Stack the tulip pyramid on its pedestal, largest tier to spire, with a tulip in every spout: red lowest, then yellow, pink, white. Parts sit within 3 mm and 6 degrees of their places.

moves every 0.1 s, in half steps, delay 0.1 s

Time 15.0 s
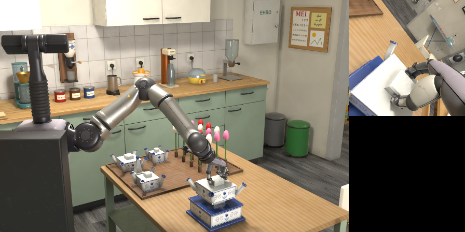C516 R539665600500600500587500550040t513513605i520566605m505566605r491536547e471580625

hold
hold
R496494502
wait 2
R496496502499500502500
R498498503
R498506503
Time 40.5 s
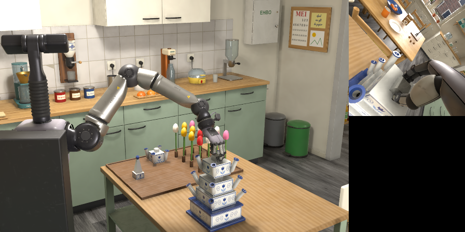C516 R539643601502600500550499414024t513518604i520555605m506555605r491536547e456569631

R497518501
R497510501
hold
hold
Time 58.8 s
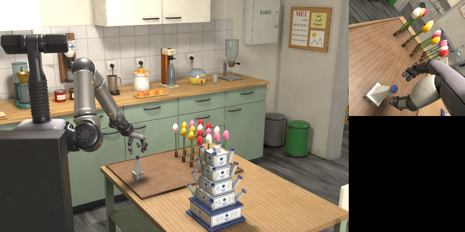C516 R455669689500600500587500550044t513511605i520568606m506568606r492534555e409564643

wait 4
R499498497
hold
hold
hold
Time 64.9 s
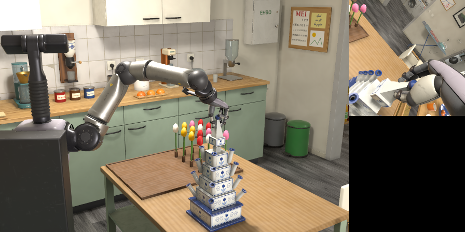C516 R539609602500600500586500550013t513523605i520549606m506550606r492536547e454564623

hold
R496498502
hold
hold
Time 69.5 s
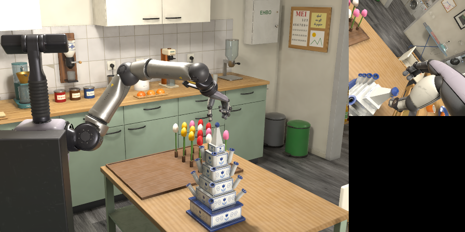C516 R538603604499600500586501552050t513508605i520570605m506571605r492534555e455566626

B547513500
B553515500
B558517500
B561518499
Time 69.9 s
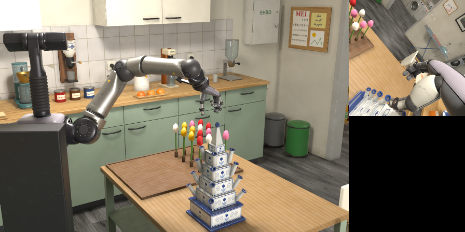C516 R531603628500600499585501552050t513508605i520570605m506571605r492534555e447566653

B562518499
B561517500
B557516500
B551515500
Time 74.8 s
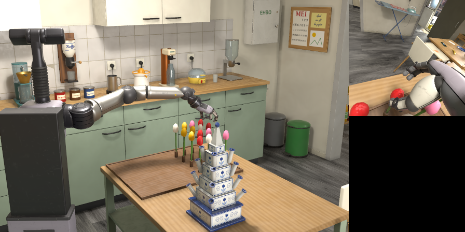C516 R545651755516589542593500465050t513508605i520570605m506571605r492534555e442611728

R499550495t500505500
R498548496499500502500t500504500i500495500m500495500
R498540496t500504500i500495500m500495500
R497532498t500504500m500495500
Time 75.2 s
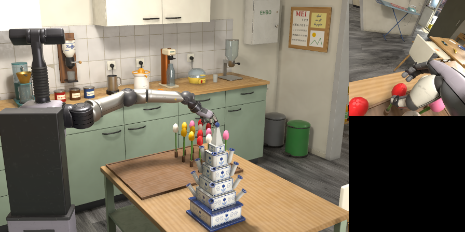C516 R545659755516590542593500464038t513513605i520564605m506565605r492534555e442615729

Rt500504500i500496500m500495500
R498508499t499504500i500496500m500495500
Rt499504500i500496500m500495500
Rt500505500i500496500m500495500
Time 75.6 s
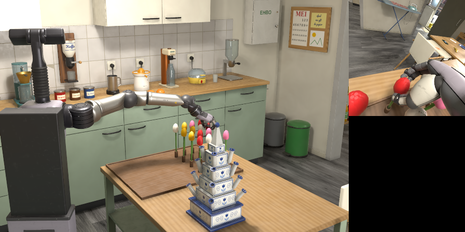C516 R545662755515590542593500465029t513517605i520559605m506559605r492534555e442616729

Rt500500499i500496500m499500500
Ri500496500m500501500
Rt500505499i499499500m500498499
Rt501508499m500497499r500500498
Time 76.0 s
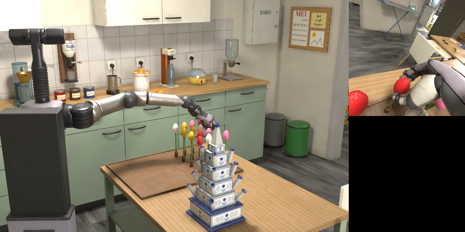C516 R545662755515590542593501465027t512517604i520555605m505558605r492534555e442616728

hold
Rt500506499r500500497
R497486498t500505499i500498499
R497464498r500501498
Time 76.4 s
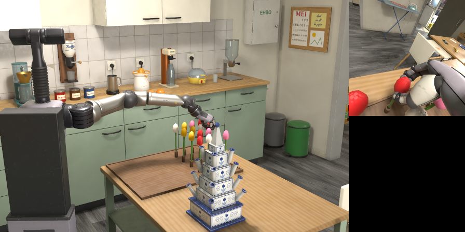C516 R545662755515590542593501464025t513520604i520557605m505558605r492534552e442616728

R497432498
R498398496
R496368491e501444487
R494346478e501436482
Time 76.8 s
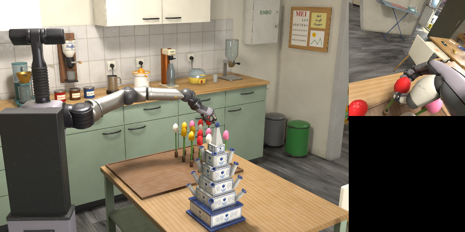C516 R545648754515590542594500465025t513520604i520557605m505558605r492535551e442609728

R494338459e504430474
R494338440m500497499r500500499e503424467
R493350417e503424460
R496366393t500506499i500497499m500496499e504424454
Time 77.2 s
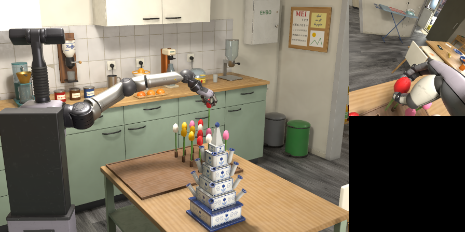C516 R544622746515590541594500465025t513520604i520557605m505558605r492535550e442597723

R500394370498500499500e506434450
R504426351495502501500r500500499e512446449
R510462338486504504500i499498500e519464448
R514498336478506506500e528484454
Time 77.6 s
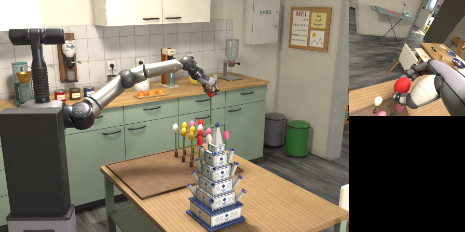C516 R545608724515591539593500464025t513519604i520556605m505557605r492535550e443587715

R517528338468508507500e532504461
R518552343463508508500e537520466
R519568351457510509500e538532471
R518578355454510510500e541544473
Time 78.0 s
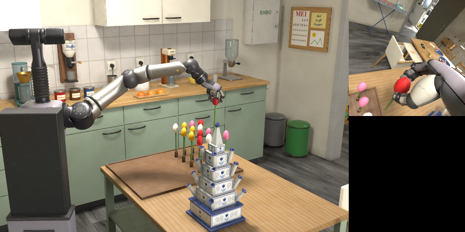C516 R548614700513596523592497461025t513519604i520556605m505557605r492535549e447588710

R517586357453508509500e543552474
R518590360454508507500e543558474
R515586365456506507500
R511576372461506507500
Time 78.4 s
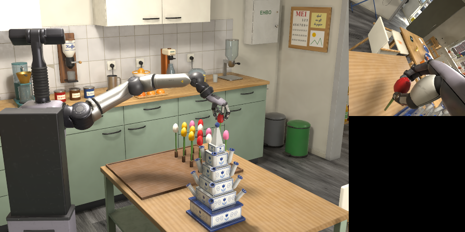C516 R552630673508600494590491458025t513519604i520556605m505557605r492535549e455597705

R506562385466504506500
R500544402474502505500
R497528426480502502500
R494516455
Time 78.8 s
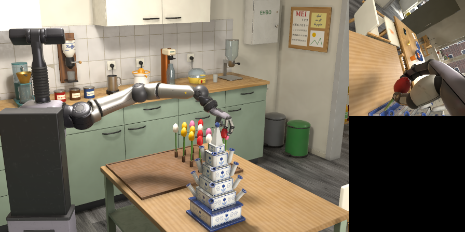C516 R553638656504597478590487458025t513519604i520556605m505557605r492535549e459603701

R495508476
R495502492497500501500
hold
hold
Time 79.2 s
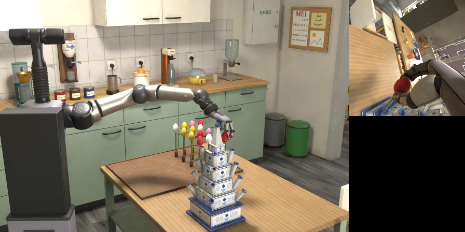C516 R553640653504597475590486458025t513519604i520556605m505557605r492535549e460603700

R497498501
hold
hold
R496498502
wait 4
R498498499499502502500
R498500496496502502500
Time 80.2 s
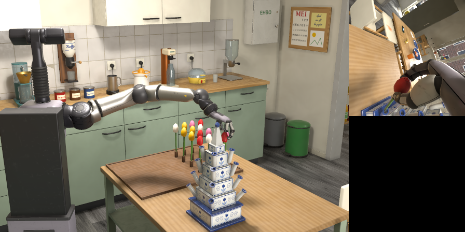C516 R553640653504597475590486458025t513519604i520556605m505557605r492535549e460603700

R496502495
R494506494
R493510491
R493514489
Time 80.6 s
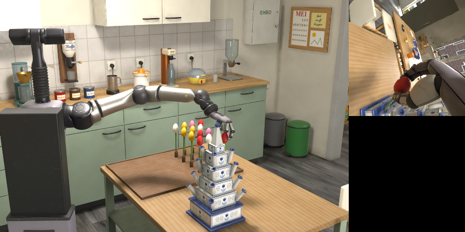C516 R552641652503596474589486457025t513519604i520556605m505557605r492535549e460604700

R493522484
R492528479
R491532476
R490532473
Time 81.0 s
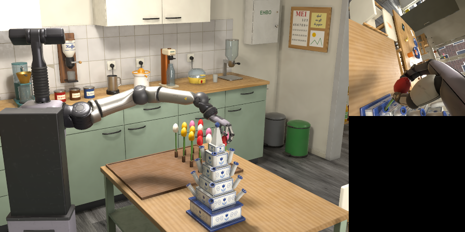C516 R552644649503596474589486458025t513519604i520556605m505557605r492535549e460605699

R490528478
R492522482
R494512490
hold
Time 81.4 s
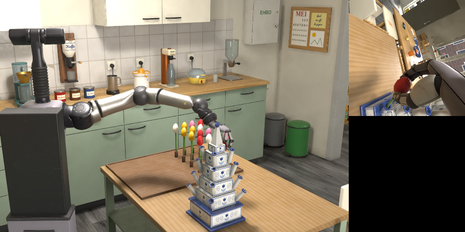C516 R551649646503596474589486458025t513520604i520556605m505557605r492535549e461605699

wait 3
Rt499503500i500499500m500498500
R497500498t499500500i500499500m500500501
Rt500498500i500502500m500502500
R499496502t500497500i500503500m500503500
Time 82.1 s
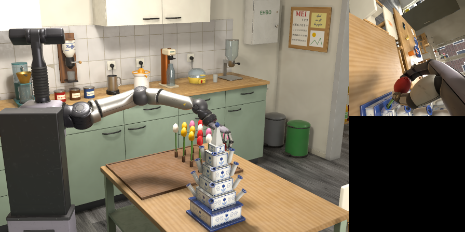C516 R551649645503596474589486458026t513519605i520557605m505558606r492535549e461605699

R502480513t500496500i500505500m500504499
R504464528t500493500i500509500m500509500r500500502
R504450549t500492500i500511500m500510500r500499504e493498517
R500448570502498501500r500499504e490498524
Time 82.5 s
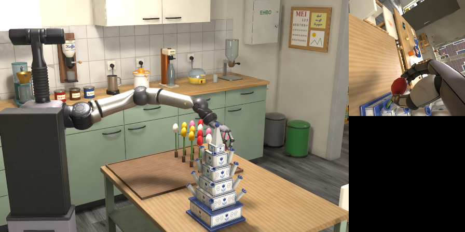C516 R551646648503596474589486457038t512513605i520564605m505564605r492535550e460605700

R492454604508498502500t500496500r500499504e480494542
R484464637514496504500m500502500
R475480660519496504500
R470494668519498504500
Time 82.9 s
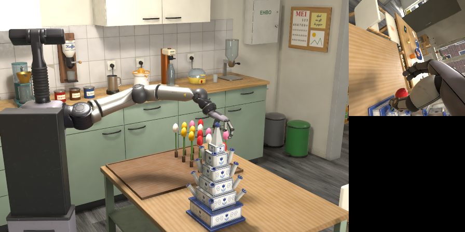C516 R551640662502597477590488458049t512508605i520570605m505570605r492534555e457603705

R463510669520500502500
R458522666520504502500e453512572
R450532663521508501500e450518573
R447540657521510501500e448528569
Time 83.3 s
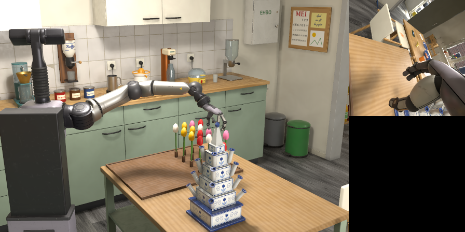C516 R546641689501599488590494457050t512508605i520570605m505570605r492534555e450602717

R444546646518510501500
R445546628515510502500
R452544604
R460538579506506501500
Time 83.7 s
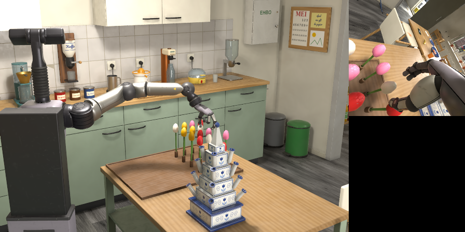C516 R536649717500600499587499452050t512508605i520570605m505571605r492534555e439608730

R473528549
R485516526
hold
hold
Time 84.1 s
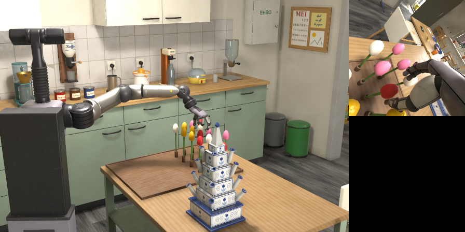C516 R532653725499600500586501450050t512508605i520570605m505571605r492534555e436610732

hold
R497498501
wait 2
R497512501t500505500i500495500m500495500
R497528501
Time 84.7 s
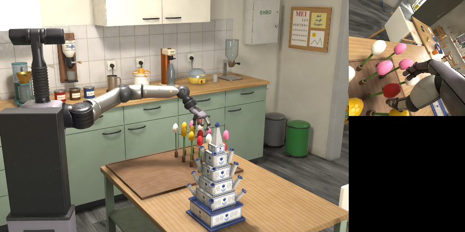C516 R532654725499600501587501450050t512508605i520570605m505570605r492534555e436610732

R496536502t500505500i500495500m500495500
R496536502498500499500t500504500i500495500m500495500e500526504
R497530501t500504500i500495500m500495500e498524503
R496524500t500504500i500495500m500495500e501520503
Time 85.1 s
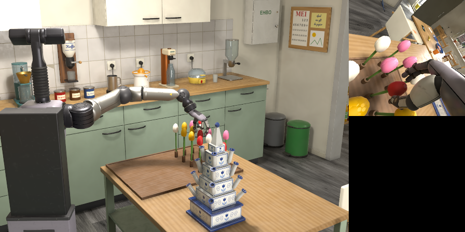C516 R532659726499600500586501450037t513514605i520564605m505564605r492534555e436614733

R497514498t500504500i500495500m500495500
Rt500504500i500495500m500495500
Rt500504500i500495500m500495500
Rt500505500i500495500m500495500
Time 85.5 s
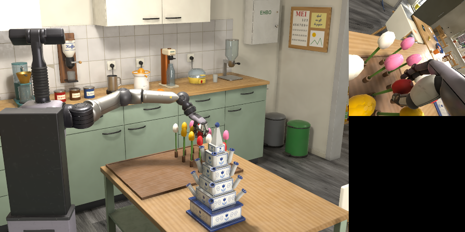C516 R532662726500600500587500450027t513518605i520558605m505558605r492534555e436615733

R498498499t500500499i500497500m500499500
Rt500505499i500498499m500498499
Rt500507499r500500498
Rm500498499
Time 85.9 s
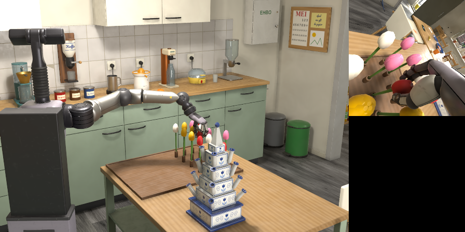C516 R532662726500600500586500450025t513518604i520556605m505556605r492534555e436615733

Rt501506499r500500497
Rt501505499i499497500m500497499
Rr500501498
hold
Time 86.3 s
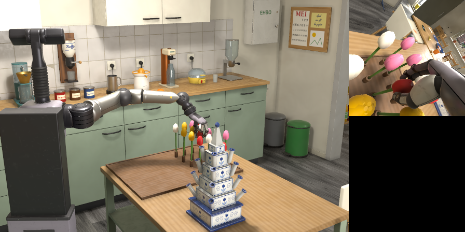C516 R532662726500600500586500450025t513519605i520556605m505557605r492534552e436615733

hold
hold
R498476499
R499452497
R498418496
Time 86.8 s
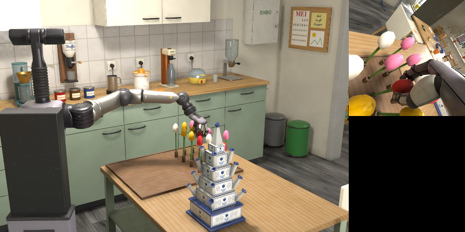C516 R532661726500600500586500450025t513519605i520556606m505557605r492535551e436615733

R496392495499502497500
R493366491499504495500e496450491
R490350482499508490500e496448491
R485344466498512487500
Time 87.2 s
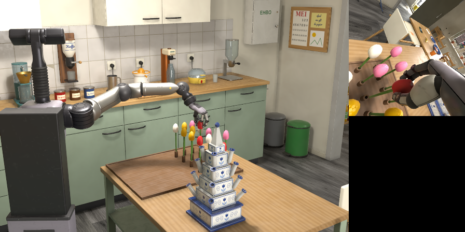C516 R532643725501600499586498449025t513519605i520556606m505557605r492535551e435605732

R477346449498516485500
R470358424497522482500
R462376403498526480500t500506499i500497499
R455404380499530478500r500500499e471474506
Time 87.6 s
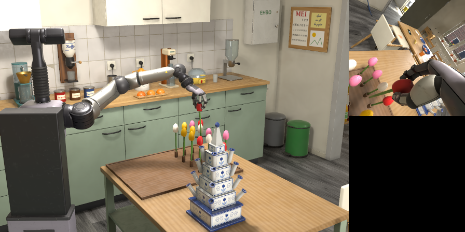C516 R529619716510599498580490441025t513519605i520556606m505557605r492535551e431596731

R451434364500534477500e472488511
R448466353501538475500e477504515
R445494346501544475500e485514514
R443518345504548474500e495522513
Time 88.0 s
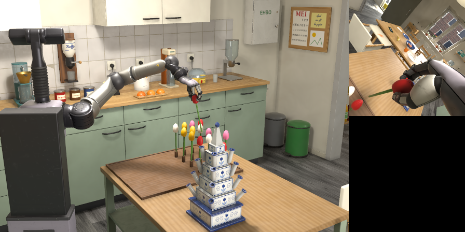C516 R523609697521598496568482429025t513519604i520556605m505557605r492535550e428594732

R442534347506550474500e504526509
R443546350510552471500e513530505
R441556353513554470500e521530501
R437560356516556472500e532528493
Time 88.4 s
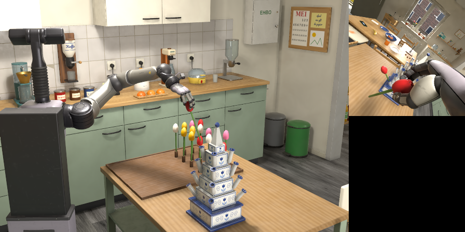C516 R514614669535593492539477411025t513519604i520556605m505557605r492535550e428599734

R436564357519558472500t501505499
R432566360521558473500
R431566361524558472500
R429566365525556473500
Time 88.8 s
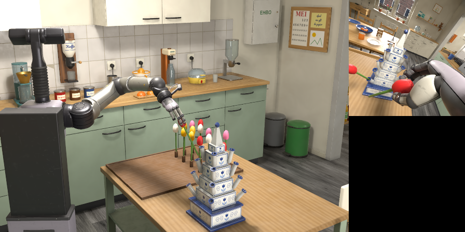C516 R504624646547588489506484401025t513519604i520556605m505557605r492535550e435601731

R427564368525552473500e560486445
R428556378523548477500
R432548392522542478500
R443538412519534483500
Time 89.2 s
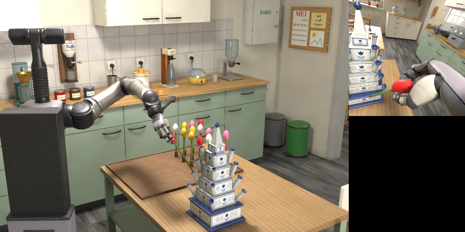C516 R493634625556582486476500403025t513519604i520556605m505557605r492535550e444598721

R455530434514526488500
R471518459510516492500
R484510479
hold
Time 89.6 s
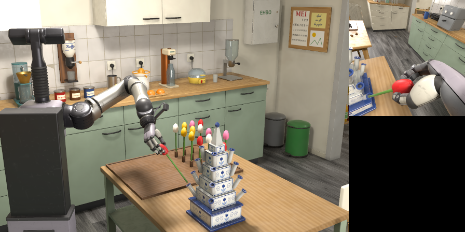C516 R487639615559579485464510407025t513519604i520556605m505557605r492535550e448596715

R497500498500502500500
R497498501
hold
hold
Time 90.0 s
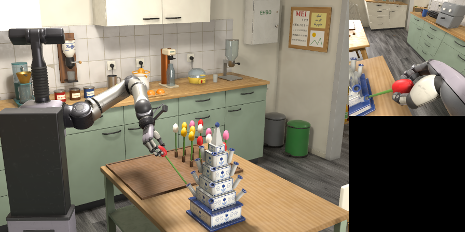C516 R487640613559579485462511408025t513519604i520556605m505557605r492535550e449596714

hold
hold
hold
R498498503
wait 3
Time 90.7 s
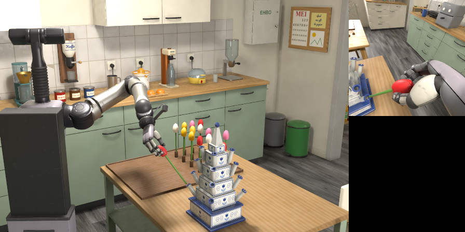C516 R487640614559579485462511408025t513519604i520556605m505557605r492535550e449596715

hold
R497500501500500496500
R497504501
R502510501500498496500
R510518499
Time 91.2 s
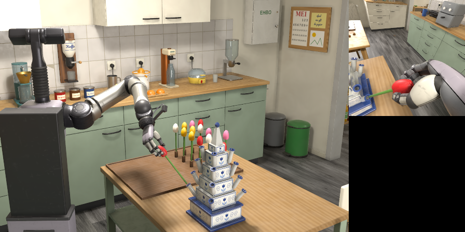C516 R487640614561578485462511408025t513519604i520556605m505557605r492535550e449595715

R518528497
R524534495
R525534494
R525532494
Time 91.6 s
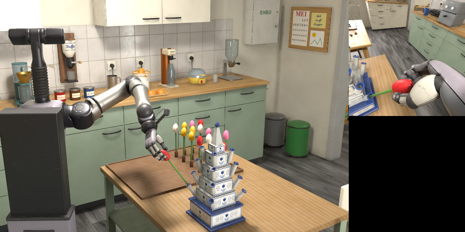C516 R490645613561578485463512408025t513519604i520556605m505557605r492535550e451596713

R519526495
R514522496
R508514498
hold
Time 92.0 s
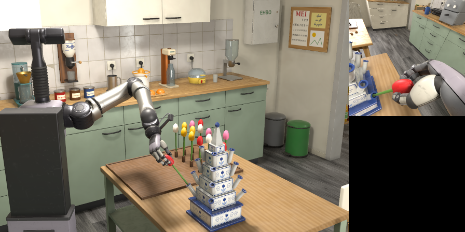C516 R494649612561578485463511408025t513519604i520556605m505556605r492535550e452597711

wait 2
Rt500506499
Rt500507499
Rt500503500i500499500m500499500
R500500500t501500500i500500501m500499500
R499498502t500498500i500502500m500502500
Rt500497500i500503500m500503500
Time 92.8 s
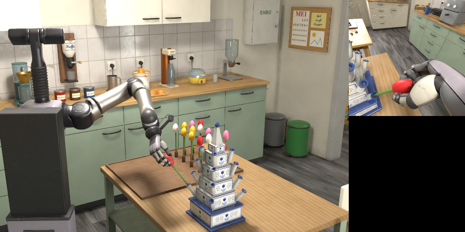C516 R494650612561578485463512408026t513518605i520556606m505557605r492535550e452597711

R492488502t500496500i500504499m500505500
R478472506t500493500i500510500m500509500r500500501
R470460512t500492500i500512500m500511500r500499503
R468452518497496501500r500499504
